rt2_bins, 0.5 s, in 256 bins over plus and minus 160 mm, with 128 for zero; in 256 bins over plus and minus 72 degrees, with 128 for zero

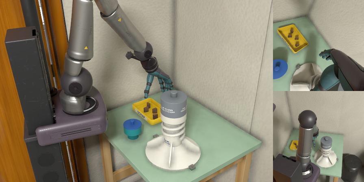R 400 88 897, -13 -16 -98, 84 50 -19, 96, tips 15 -19 120, 21 110 122, 4 110 123, -12 111 120, -28 108 99. Base. Camera -4 -1044 1577, 24 84 -48, 96 -29 -4

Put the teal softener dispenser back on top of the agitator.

0 79 164 55 137 122 130 0 128 123 127 128 130 128 127 129 128 128 128 128 128 128 128 128 128 128
